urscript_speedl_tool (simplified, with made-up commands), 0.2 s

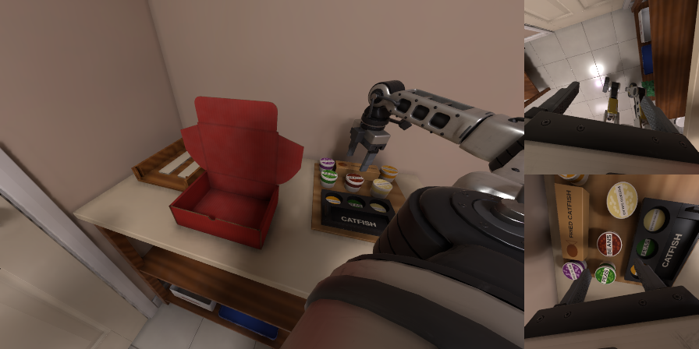R 318 305 503, 0 100 9, 11 9 -99, 76. L -367 263 4, 0 100 0, 72 -1 70, 110. Base. Head -44 36. Camera 444, 0 59 81, 100 0 0

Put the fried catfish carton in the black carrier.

right: speedl(in_tool([0.160, -0.189, 0.079, 0.04, 0.06, 0.84]), a=5)
right: rq_move(82)
left: speedl(in_tool([0.000, 0.000, 0.000, 0.00, 0.00, 0.00]), a=5)
left: rq_move(0)
set_base([0.000, 0.000, 0.00])
set_head([0.00, 0.00])
